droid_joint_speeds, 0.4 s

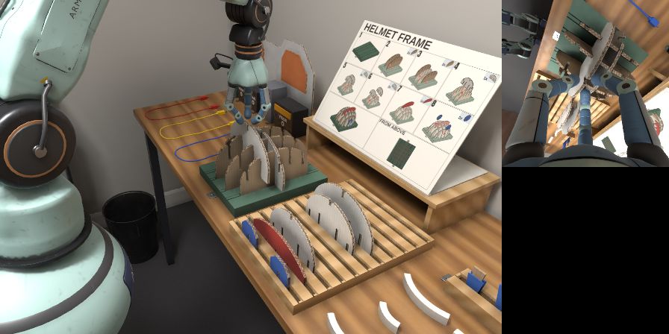R joints -23 24 103 0 46 21, 440 197 173, -1 4 -100, 100 2 -1, 21, tips 0 -19 147, 16 9 147, -16 9 146. Torso joints 291. Base. Camera 34 -594 587, 39 75 -53, 88 -47 -1

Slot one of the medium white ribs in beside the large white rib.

[-0.03, 0.05, 0.05, -0.07, -0.10, 0.10, 0.85, 0.000, 0.000, 0.000, 0.000, 0.000, 0.000, 0.000, 0.000, 0.000, 0.000, 0.000, 0.000, 0.000]
